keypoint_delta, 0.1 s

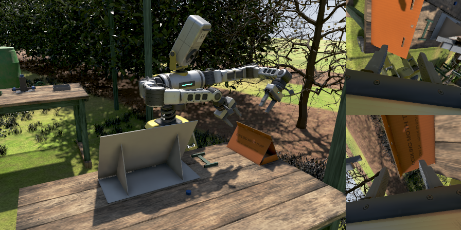R 319 444 1265, 61 71 35, -62 71 -35, 59. L 502 412 1370, -54 79 -30, -68 -62 -39, 59. Base. Camera 647, 0 32 95, 100 -1 0

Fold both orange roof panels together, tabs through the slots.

done
